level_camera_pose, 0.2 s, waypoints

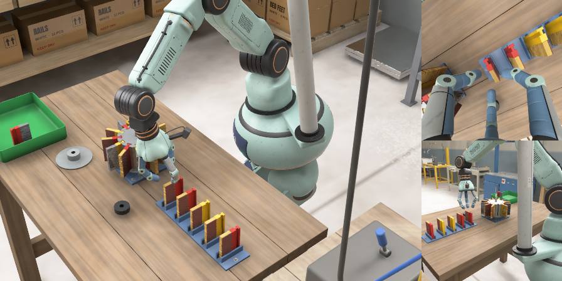R -121 1004 1195, 25 96 9, -34 18 -92, 43, tips 0 -29 146, 26 15 147, -26 14 146. Base. Camera 1120, 0 60 80, 100 0 0
R470751549525596509466518408043t500500500i500500500m500500500 B500500500

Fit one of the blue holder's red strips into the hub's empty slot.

R470757549525596509466518408030t500507501i492496500m506497501
